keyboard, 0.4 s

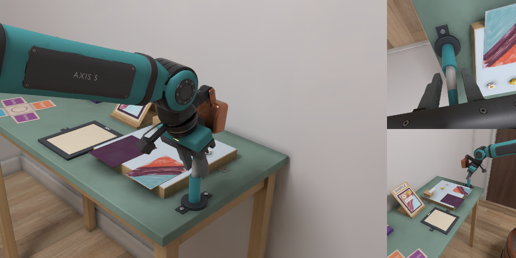R 22 453 760, 26 93 28, -73 0 68, 35. Camera 514, 2 43 90, 100 -4 0

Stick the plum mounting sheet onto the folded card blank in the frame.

> a16 r24 s18 k1 q2 l1
